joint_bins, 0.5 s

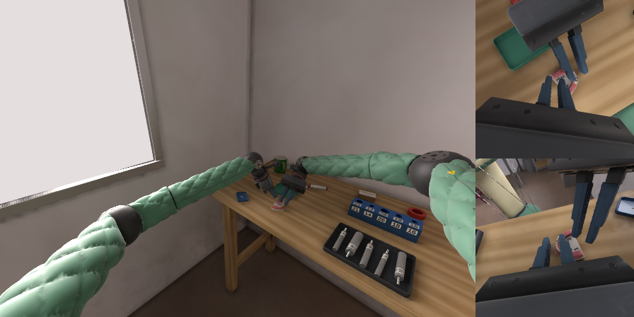R joints 97 31 -123 60 -20 94 -121, 885 -220 44, -58 58 -58, 70 71 0, 18. L joints 73 13 -71 76 78 -68 -31, 919 -182 59, 16 -52 -84, -99 -6 -15, 13. Torso joints 563. Camera 159 -4 558, 92 -1 -39, -1 -100 0

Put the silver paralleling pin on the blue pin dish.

126 128 129 127 127 128 128 0 126 124 128 121 132 128 113 30 129
